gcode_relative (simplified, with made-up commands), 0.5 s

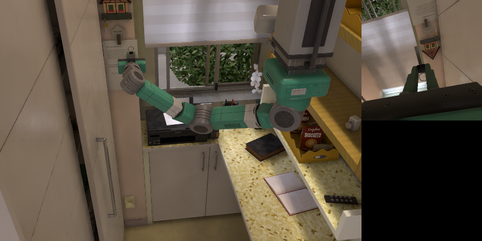R 382 568 1683, 100 -1 4, 1 100 0, 17. Base. Camera -1092 560 2374, 81 -11 -58, -13 -99 1

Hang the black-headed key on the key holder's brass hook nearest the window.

G91 G1 X-0.5 Y0.0 Z-0.2 A0.0 B0.0 C0.0 S0.2
M100 (base) 113.7 0.0 0.0
